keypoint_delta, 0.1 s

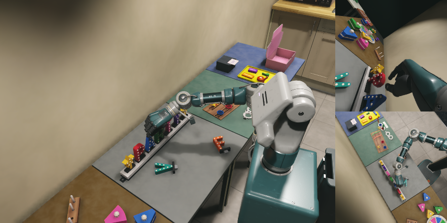R -113 877 880, -53 85 -4, -62 -42 -66, 4, tips 15 33 125, 16 60 125, 7 44 75, -10 40 66, -22 39 60. Base. Camera 1045, -2 64 77, 100 4 0

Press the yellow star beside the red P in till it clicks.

R464492488523512489512508489t500500500i500500500m500500500r500500500l500500500
